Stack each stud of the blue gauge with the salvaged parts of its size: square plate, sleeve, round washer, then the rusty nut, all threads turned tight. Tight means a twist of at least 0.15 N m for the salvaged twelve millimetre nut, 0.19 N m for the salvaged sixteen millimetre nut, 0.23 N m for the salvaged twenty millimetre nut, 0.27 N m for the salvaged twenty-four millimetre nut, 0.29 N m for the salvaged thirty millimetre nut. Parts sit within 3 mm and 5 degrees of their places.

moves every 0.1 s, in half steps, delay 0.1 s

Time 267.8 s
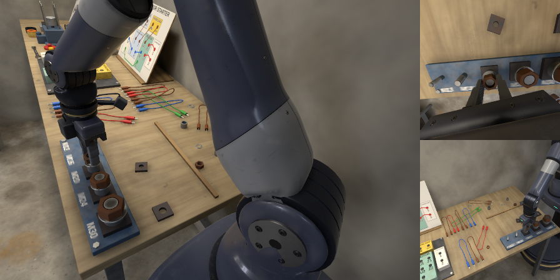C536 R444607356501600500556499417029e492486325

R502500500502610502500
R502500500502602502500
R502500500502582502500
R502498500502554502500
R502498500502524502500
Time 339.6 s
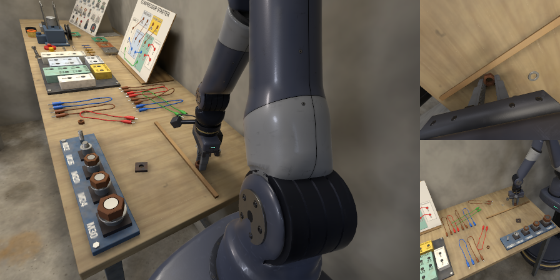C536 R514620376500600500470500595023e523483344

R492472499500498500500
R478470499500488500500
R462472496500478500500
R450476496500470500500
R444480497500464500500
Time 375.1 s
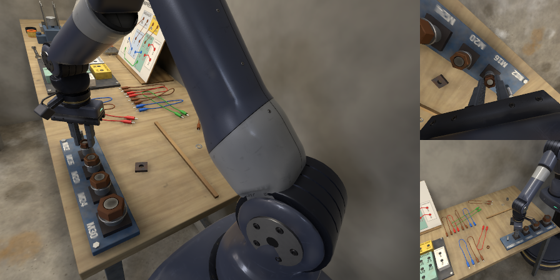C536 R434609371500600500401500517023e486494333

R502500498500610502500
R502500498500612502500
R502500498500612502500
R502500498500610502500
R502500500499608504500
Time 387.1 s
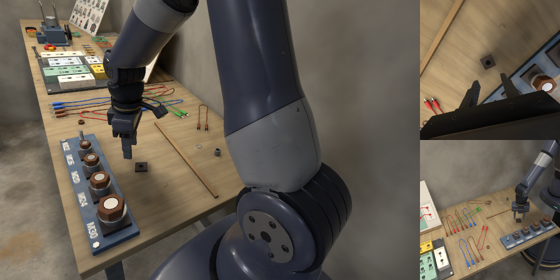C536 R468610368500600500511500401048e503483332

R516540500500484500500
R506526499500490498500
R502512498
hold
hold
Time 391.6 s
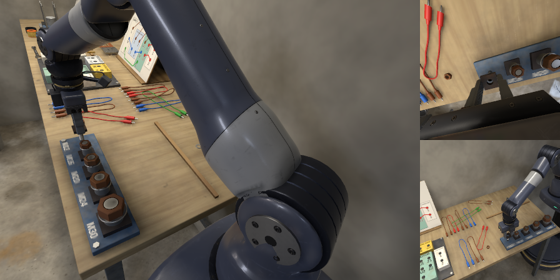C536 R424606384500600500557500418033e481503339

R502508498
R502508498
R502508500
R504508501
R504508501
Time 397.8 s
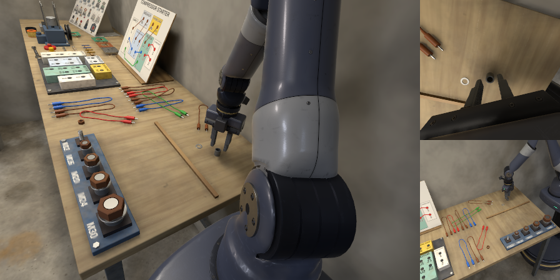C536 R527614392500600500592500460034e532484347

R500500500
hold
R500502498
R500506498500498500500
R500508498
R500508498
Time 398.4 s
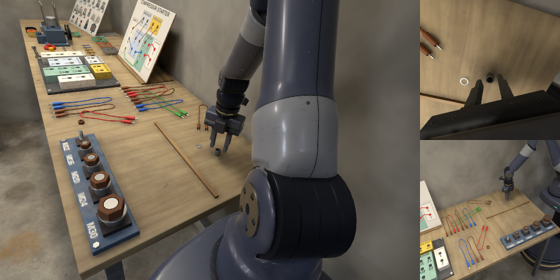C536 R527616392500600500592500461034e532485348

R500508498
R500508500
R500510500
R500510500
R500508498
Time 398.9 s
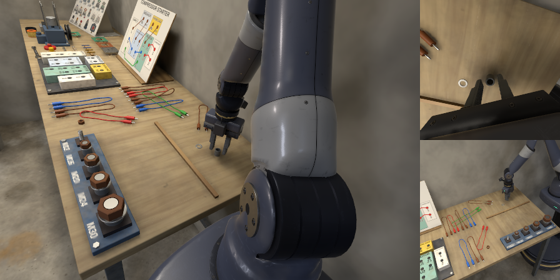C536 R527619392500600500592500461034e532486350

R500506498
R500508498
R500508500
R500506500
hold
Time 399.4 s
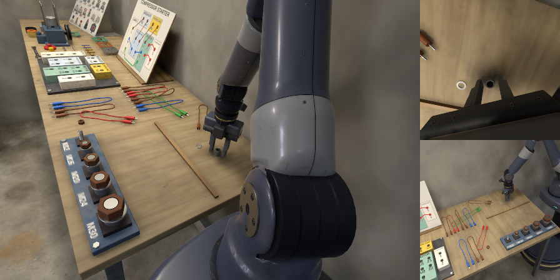C536 R527621392500600500592500461034e532487352

hold
R500500498500500500466
hold
hold
hold
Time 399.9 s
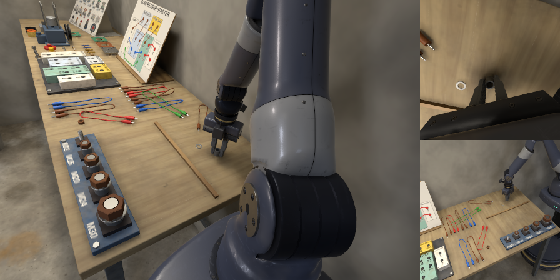C536 R527621392500600500592500461019e532488352

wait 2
R500484500
R494470499
R466462497500494500500
R434460494500486500500
R410468492500480500500
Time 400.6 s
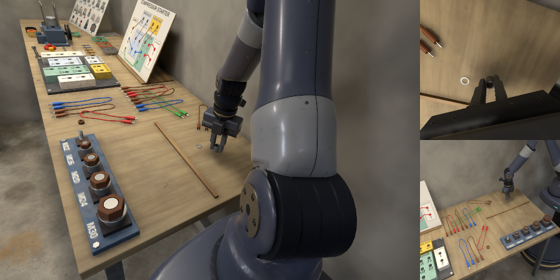C536 R522615392500600500593500464019e528484346

R400476491500478500500
R394482490500478500500
R392484490500478502500
R394484490500476502500
R392484492500476502500
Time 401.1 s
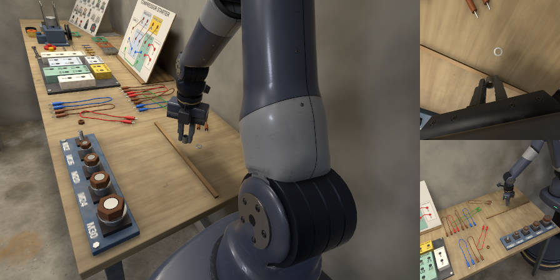C536 R494609390501600500599500483019e515484341

R392486492500478502500
R394486490500478502500
R396484490500478500500
R398484491500478500500
R396484490500478502500
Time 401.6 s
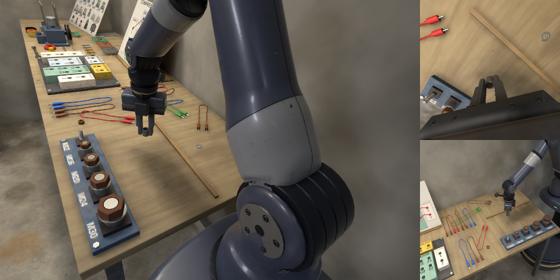C536 R465605387501600500600499505019e501488339

R394484490500476502500
R394486492500476502500
R394488492500476500500
R404494491500478500500
R412502493500478502500
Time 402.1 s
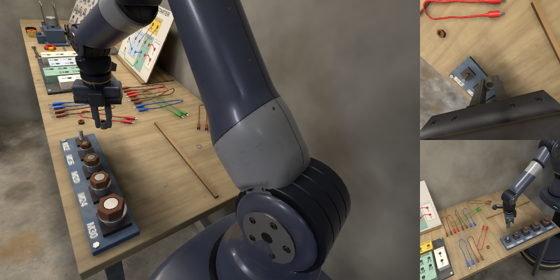C536 R436602385501600500596499527019e487497338

R440510495500482502500
R470516497500486502500
R492512499
R500508498
R502502498502500500500
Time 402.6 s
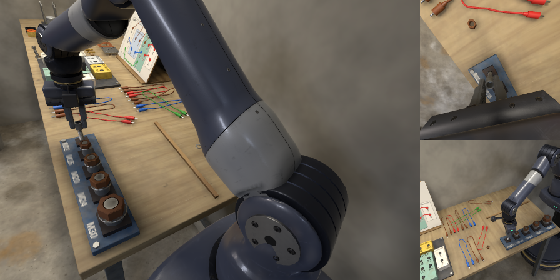C536 R424605384500600500592500539019e482503339

R502500500
hold
hold
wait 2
R504498499
R506496499
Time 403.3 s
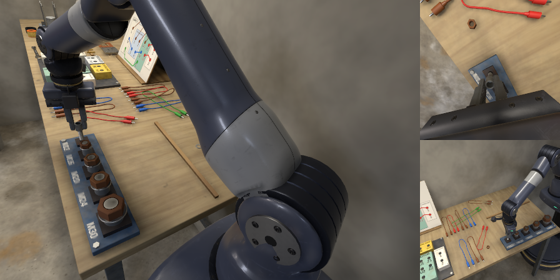C536 R424605384500600500592500539019e481503339

hold
hold
hold
R500500500
R500504498
R500506498
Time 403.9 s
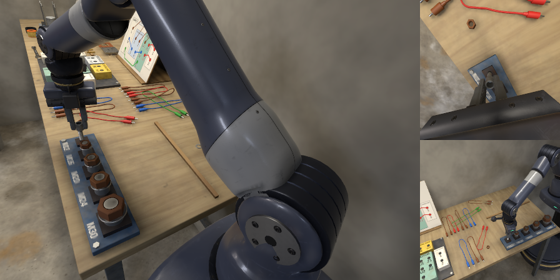C536 R424605384500600500592500539019e481503339

R502508498
R502508500
R502508500
R502508498
R502510498
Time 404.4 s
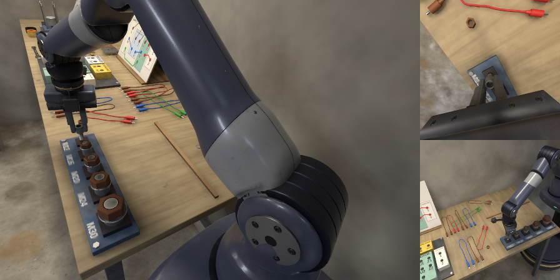C536 R424608384500600501592500539019e481504340

R502510498
R502508500
R502508500
R502508500
R502508498
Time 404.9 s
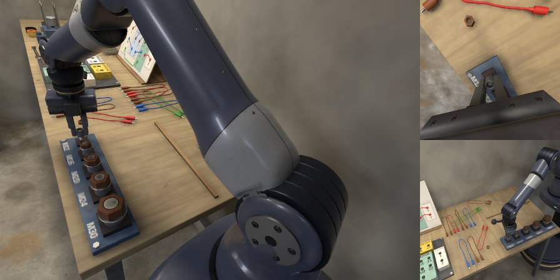C536 R424611384500600500592500539019e480505340

R502508498
R502510498
R502510500
R502510500
R502508500
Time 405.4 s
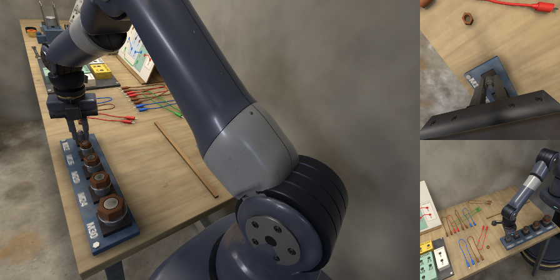C536 R424614384500600500592500539019e479507341

R502506498
hold
hold
R502498500
hold
hold
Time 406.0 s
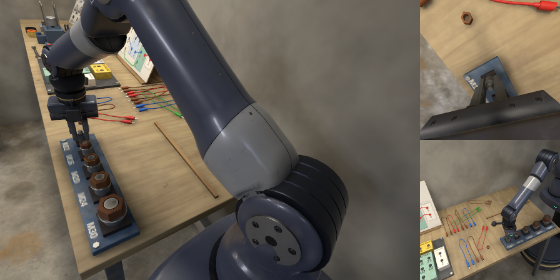C536 R424615384500600500592500539019e479507341

hold
R502498498500500500510
hold
hold
hold
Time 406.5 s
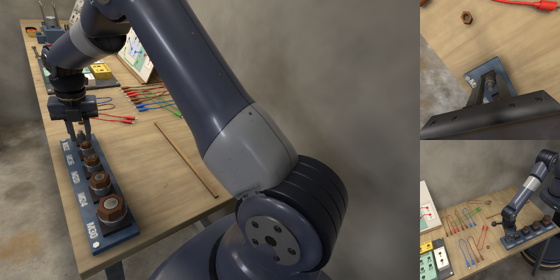C536 R424615384500600500592500539029e479507341

R502498500
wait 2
R502486498
R504470499
R510454500
R520448501
R549458508
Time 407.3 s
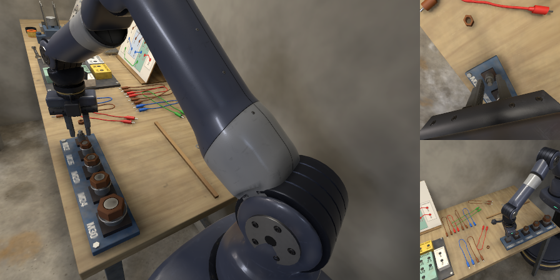C536 R425608384500600500592500539029e482502339

R581480514500500500509
R600496519
R606506518
R606510518
R606512518
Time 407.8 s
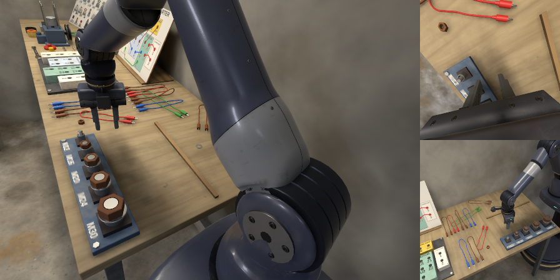C536 R449605389500600500592500539038e496492341

R606512518
R608512519
R606512520
R606514518
R604512518
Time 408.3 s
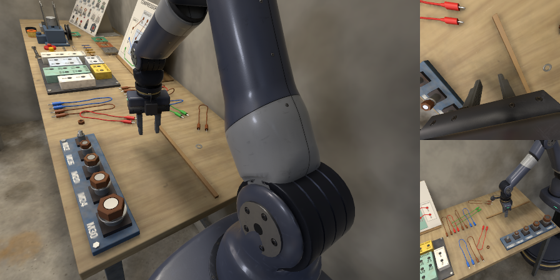C536 R477609394499600500592501539038e509488345

R606512518
R604516518500500498500
R603520518
R587526515
R563530510
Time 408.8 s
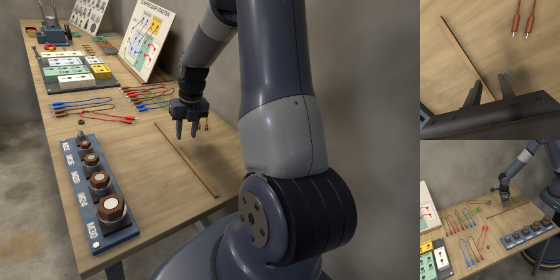C536 R505614399499600500592501539038e522488350

R536528505
R514520502
R504510501
R500502500
hold
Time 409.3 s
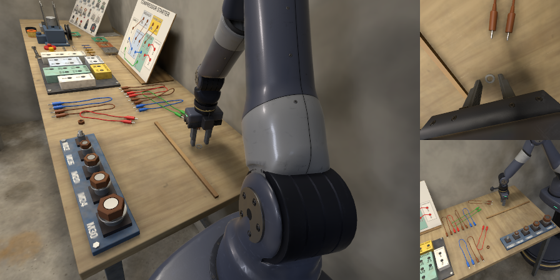C536 R512619400500600500592500539038e523491354

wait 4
R498500498
hold
hold
hold
R502502500
R504506501
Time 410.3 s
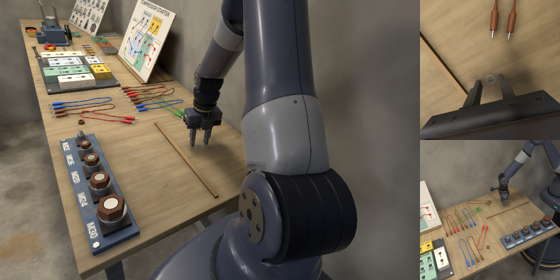C536 R511620400500600500592500539038e523491354

R504508501
R502508498
R500508498
R500508498
R500506500
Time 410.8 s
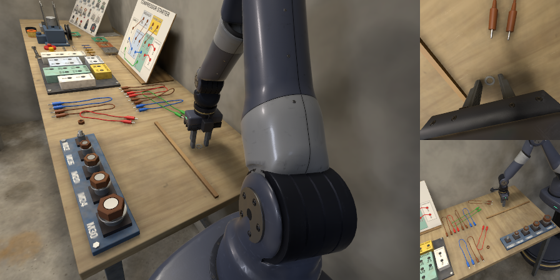C536 R512622400500600500592500539038e523492355

R500498498
hold
R500500500
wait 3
R500500500500500500462
hold
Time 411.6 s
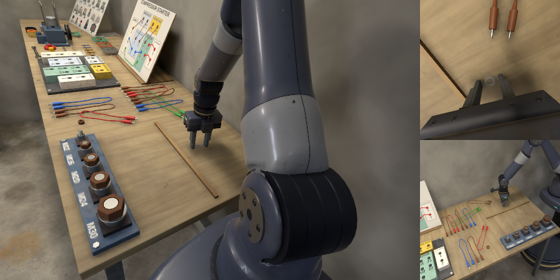C536 R512622400500600500592500539038e523492356

hold
hold
hold
hold
R500484498
R494470497
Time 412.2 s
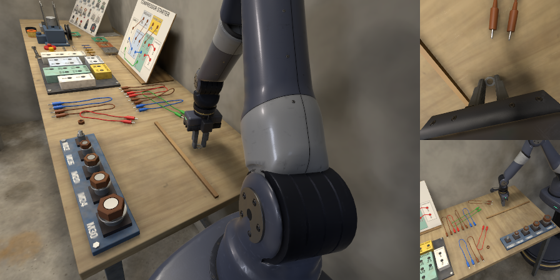C536 R511622400500600500592500539022e523492355

R469462493502494500500
R439460487500490500500
R416466483500488500500
R404474481500486500500
R398480480500484500500
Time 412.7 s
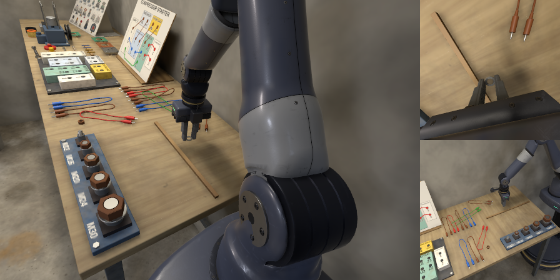C536 R497613398500600501589499546022e515488347

R398482480500484502500
R400484479498484502500
R400482479500484502500
R398482480500484502500
R400484481500484500500
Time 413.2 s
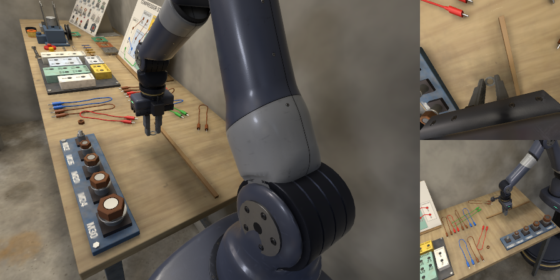C536 R469608392500600500581500559022e502490343

R400484481500484500500
R398482480500484502500
R398484480500484502500
R400486481500484502500
R406492482500484500500
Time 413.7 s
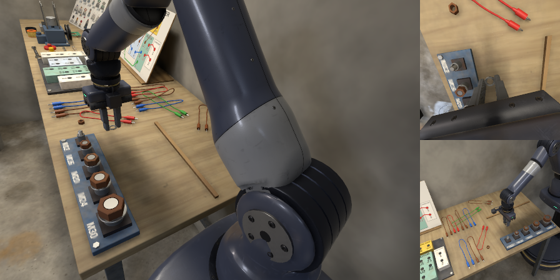C536 R440604387500600500571500571022e489496339

R418500483500486500500
R445510490500488502500
R473516494500490502500
R492514497
R500508500
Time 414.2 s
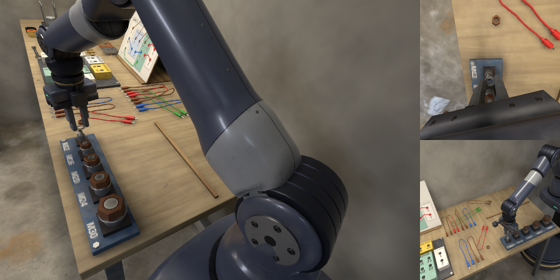C536 R424606384500600500562500578022e481503339

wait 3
R502498498
hold
R504498499
R504498499
hold
hold
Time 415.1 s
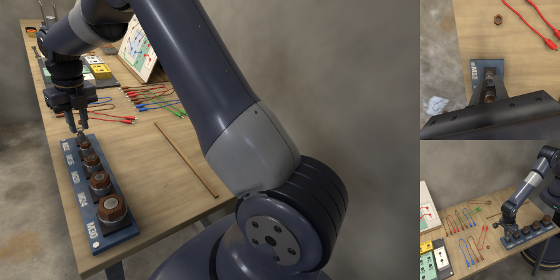C536 R424607384500600500562500578022e481503339

hold
R502500500
R502504500
R502506498
R502506498
R502508498
R502508498
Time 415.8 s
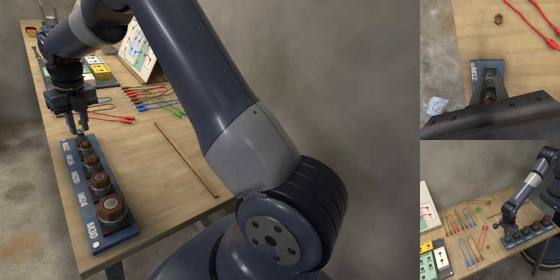C536 R424609384500600500562500578022e481504340

R502506498
R502506500
R502506500
R502504500
hold
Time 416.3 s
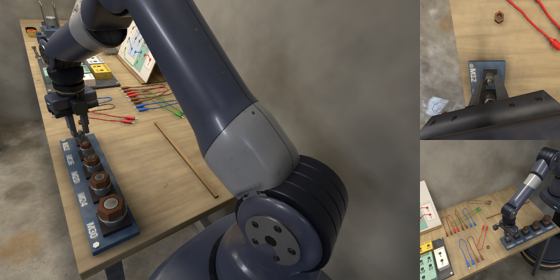C536 R424611384500600500562500578022e480505340

hold
hold
R502498498500500500511
hold
hold
hold
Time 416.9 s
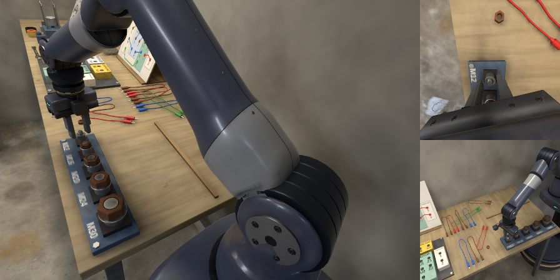C536 R424611384500600500562500578033e480505340

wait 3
R502496500
R502494500
R504490501
R504486499
R502484498
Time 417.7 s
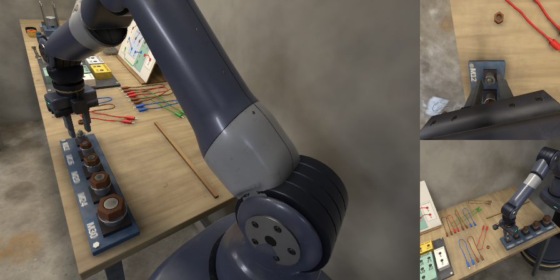C536 R424609384500600500562500578033e480504340

R500484500
R502482500500498500500
R502482502500488500500
R499482504500478500500
R498486510500470498500
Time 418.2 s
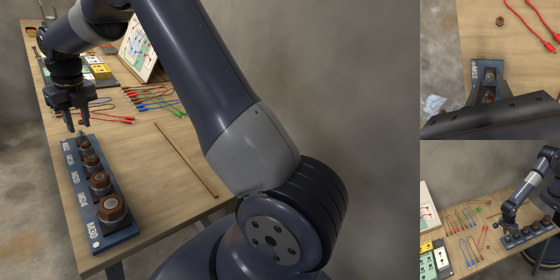C536 R424605385500600500555500583033e481503339

R498488512500464498500
R496492514498462498500
R493494517498462498500
R493498521500464498500
R490500523500464498500
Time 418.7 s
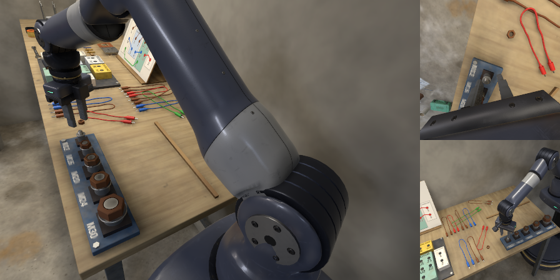C536 R422603389502600500524500597033e480507342

R490504523500462498500
R490504525500462498500
R492506527500462498500
R490506527500464498500
R490506527502464500500
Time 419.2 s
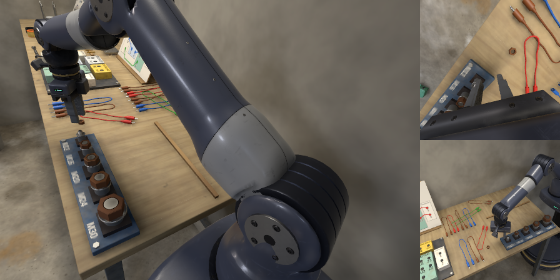C536 R419605396505600500488500599033e477515346

R490508525502464500500
R490508525500462498500
R488508524500462498500
R490508527502464498500
R490508525502464498500
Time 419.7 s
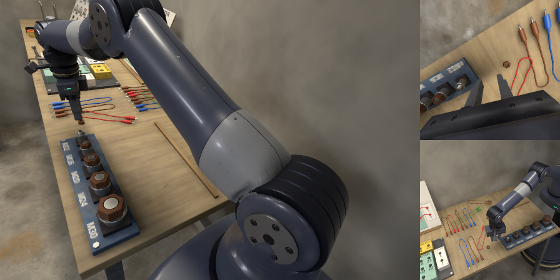C536 R415608404506600503454500589033e474524349

R490510525502462498500
R490510523502462498500
R493510521502462498500
R493512519502464498500
R494514515502464500500
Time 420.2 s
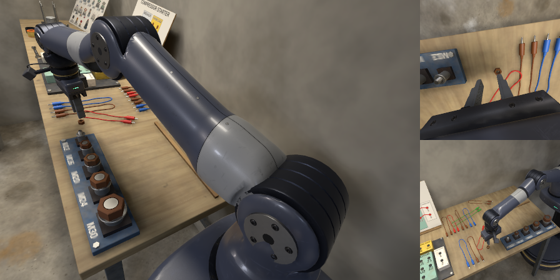C536 R412611410506600506426500567033e472535352

R496512514502462500500
R496510512502462498500
R497512510502464498500
R499514506502464500500
R499510504502464500500
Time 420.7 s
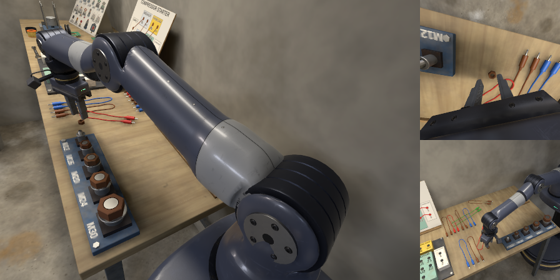C536 R411615413504600509407500537033e471539353

R500508502502462500500
R500508500504462501500
R502504500504464501500
R502502500502464500500
R502502500502474500500
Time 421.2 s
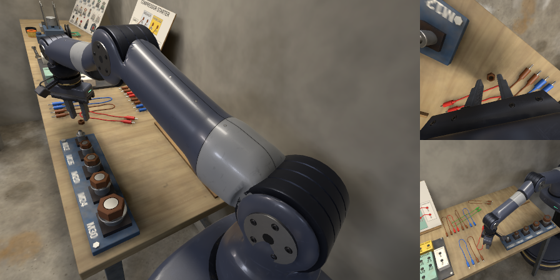C536 R410617413500599512400500502033e472536352

R502500498502486500500
R500498498500494500500
hold
R502500500
hold
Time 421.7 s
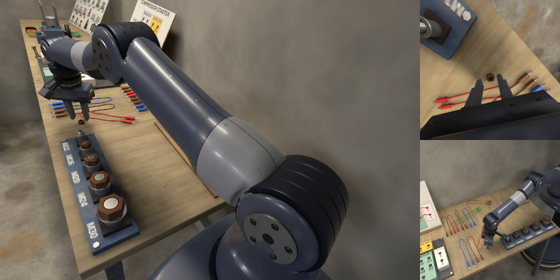C536 R410617413499599512400500495033e472535352

hold
R502502500502500500500
R502506502504502501500
R500508502
R502508500
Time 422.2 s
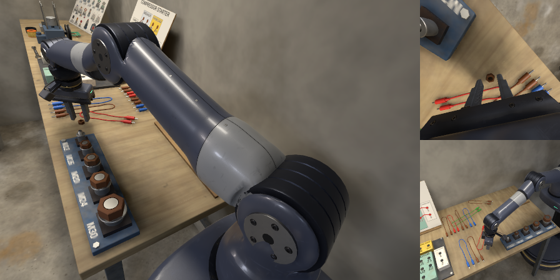C536 R410619414499599514400500496033e472536352

R502508500
R502508500
R502508500
R502508498
hold
